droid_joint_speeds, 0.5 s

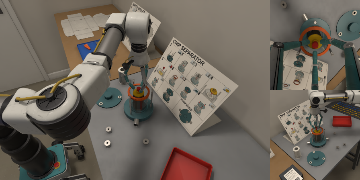R joints 95 35 -87 89 93 -96 -34, 653 -175 170, 0 0 -100, 4 100 0, 33, tips 0 -23 199, 20 11 200, -20 11 199. Torso joints 374. Base. Camera 421 -658 705, 28 64 -72, 91 -41 -1

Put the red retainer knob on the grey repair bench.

[0.00, 0.01, 0.00, 0.01, 0.00, 0.00, 0.00, 0.84, 0.000, 0.007, 0.000, -0.009, -0.005, 0.000, 0.008, -0.004, 0.000, 0.000, 0.000, 0.000, 0.000]
